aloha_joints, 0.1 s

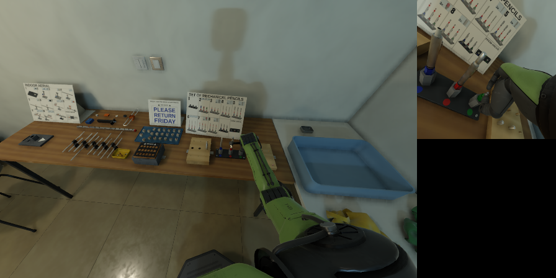R joints 25 22 71 -60 24, 621 -395 75, 4 -10 -99, 88 -47 9, 8, tips 18 30 106, 18 64 108, 7 43 72, -10 41 64. Torso joints 760. Base. Head -17 45. Camera 128 -24 737, 67 -20 -71, -29 -96 0
[0.443, 0.379, 1.243, -1.050, 0.415, 0.09, 0.018, 0.030, 0.106, 0.018, 0.064, 0.108, 0.007, 0.043, 0.072, -0.010, 0.041, 0.064, 0.760, 0.000, 0.000, 0.000, -0.293, 0.791]

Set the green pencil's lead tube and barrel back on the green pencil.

[0.443, 0.378, 1.243, -1.051, 0.415, 0.10, 0.018, 0.030, 0.106, 0.018, 0.064, 0.108, 0.007, 0.043, 0.074, -0.010, 0.040, 0.066, 0.760, 0.000, 0.000, -0.001, -0.293, 0.791]
